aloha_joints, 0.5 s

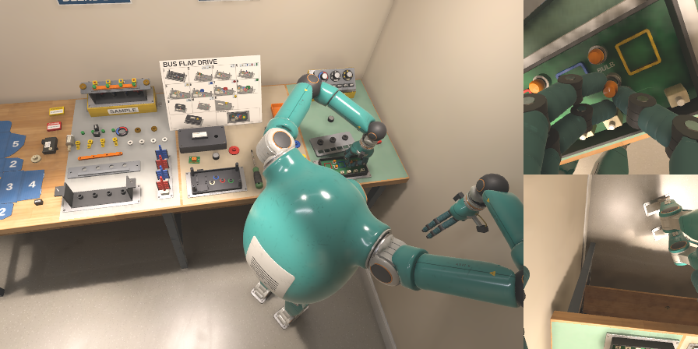R joints 2 132 20 126 -49 75 62, 290 -301 245, 0 0 -100, -93 36 0, 126, tips 0 -75 146, 12 74 147, -12 74 147. L joints 89 46 -82 108 -94 86 18, 402 107 47, 0 12 -99, 46 -88 -11, 0, tips 0 10 145, 12 -11 147, -12 -2 144. Torso joints 485. Base. Camera -530 -185 1217, 43 35 -83, 72 -68 8
[1.554, 0.806, -1.426, 1.886, -1.632, 1.507, 0.309, 0.00, 0.000, 0.010, 0.145, 0.012, -0.011, 0.147, -0.012, -0.002, 0.144, 0.039, 2.310, 0.344, 2.206, -0.852, 1.304, 1.084, 1.00, 0.000, -0.075, 0.146, 0.012, 0.074, 0.147, -0.012, 0.074, 0.147, 0.485, 0.000, 0.000, 0.000]

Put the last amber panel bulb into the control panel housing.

[1.549, 0.795, -1.455, 1.889, -1.648, 1.479, 0.325, 0.00, 0.000, 0.004, 0.143, 0.012, -0.001, 0.142, -0.012, -0.002, 0.143, 0.036, 2.312, 0.345, 2.206, -0.851, 1.302, 1.083, 1.00, 0.000, -0.075, 0.146, 0.012, 0.074, 0.147, -0.012, 0.074, 0.147, 0.485, 0.000, 0.000, 0.000]
